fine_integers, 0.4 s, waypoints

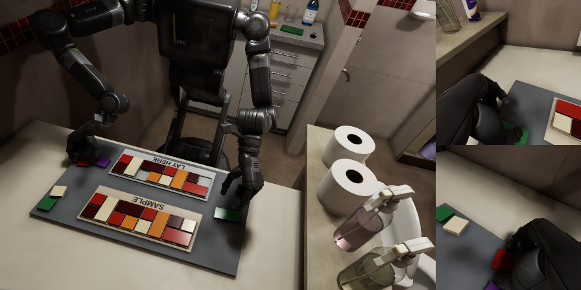R 543 -217 827, 42 10 -90, 24 -97 0, 27, tips 15 18 124, 15 76 126, 6 43 74, -10 40 66, -21 39 59. L 599 281 915, 35 -35 -87, -72 -70 -1, 26, tips 15 -18 125, 15 -76 126, 7 -44 74, -10 -40 66, -21 -39 60. Base. Camera 985 270 1515, -69 -8 -72, -23 97 11
54266,-21657,82711,-29980,-3587,-6726,2657,1526,1807,12442,1521,7591,12588,641,4337,7384,-977,4005,6583,-2108,3889,5946,59901,28129,91476,26340,-11138,7067,2643,1488,-1820,12458,1461,-7553,12552,666,-4373,7366,-984,-4024,6556,-2138,-3898,5960,0,0,0

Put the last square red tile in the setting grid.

54285,-21690,82598,-30000,-3590,-6701,1826,1532,2308,12441,1522,6780,12594,641,4344,7353,-987,4009,6417,-2124,3933,5909,59930,28115,91451,26334,-11132,7063,2630,1498,-1839,12459,1455,-7508,12551,666,-4377,7380,-991,-3977,6541,-2110,-3903,5972,-19,53,1
